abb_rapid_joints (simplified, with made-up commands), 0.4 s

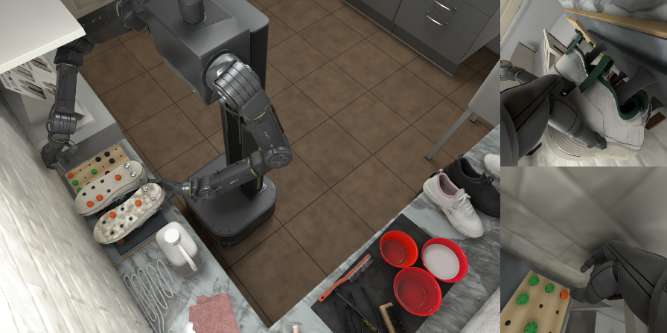R joints 60 43 -91 88 29 -55 80, 573 -217 152, -1 1 -100, 98 -20 -2, 18, tips 12 18 104, 13 61 105, 5 37 62, -8 34 55, -18 33 50. L joints -20 20 -26 90 -10 31 -76, 394 96 126, 100 0 6, 0 100 1, 68, tips 14 6 104, 18 -71 106, 4 -77 106, -10 -78 103, -22 -79 90. Torso joints 861. Base. Camera 463 710 1271, -32 -37 -87, -76 65 0
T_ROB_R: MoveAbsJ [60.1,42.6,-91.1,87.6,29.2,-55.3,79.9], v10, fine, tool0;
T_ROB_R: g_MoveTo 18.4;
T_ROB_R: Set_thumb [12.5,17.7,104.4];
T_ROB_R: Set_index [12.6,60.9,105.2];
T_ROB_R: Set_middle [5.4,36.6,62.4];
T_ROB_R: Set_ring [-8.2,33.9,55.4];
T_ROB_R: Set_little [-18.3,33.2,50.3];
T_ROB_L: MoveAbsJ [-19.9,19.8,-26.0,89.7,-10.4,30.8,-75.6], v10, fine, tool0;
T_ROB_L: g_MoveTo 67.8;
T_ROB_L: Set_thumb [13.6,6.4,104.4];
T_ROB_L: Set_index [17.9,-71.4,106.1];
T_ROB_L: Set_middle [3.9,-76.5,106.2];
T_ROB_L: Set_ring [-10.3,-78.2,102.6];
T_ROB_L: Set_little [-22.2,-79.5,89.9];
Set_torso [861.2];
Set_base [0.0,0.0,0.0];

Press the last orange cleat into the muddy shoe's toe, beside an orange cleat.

T_ROB_R: MoveAbsJ [52.5,37.6,-91.4,71.2,22.2,-45.7,86.3], v300, fine, tool0;
T_ROB_R: Set_thumb [12.6,17.8,104.4];
T_ROB_R: Set_index [12.5,60.9,105.1];
T_ROB_R: Set_middle [5.3,36.5,62.8];
T_ROB_R: Set_ring [-8.2,34.2,56.0];
T_ROB_R: Set_little [-18.1,33.3,50.4];
T_ROB_L: MoveAbsJ [-19.8,19.9,-26.0,89.6,-10.4,30.9,-75.6], v10, fine, tool0;
T_ROB_L: g_MoveTo 53.2;
T_ROB_L: Set_thumb [11.5,-24.6,106.2];
T_ROB_L: Set_index [16.7,-53.2,103.8];
T_ROB_L: Set_middle [4.7,-61.7,104.6];
T_ROB_L: Set_ring [-9.4,-74.1,102.9];
T_ROB_L: Set_little [-22.2,-77.5,90.9];
Set_base [0.0,-0.1,0.0];
